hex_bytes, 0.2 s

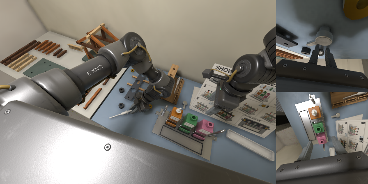R 294 413 192, 0 100 0, 44 0 90, 60. L -38 658 272, -61 77 -20, 32 0 -95, 21. Base. Camera 677, 0 85 53, 100 0 0

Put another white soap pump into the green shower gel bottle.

800800800800800800757804805801800800800FFF800800800
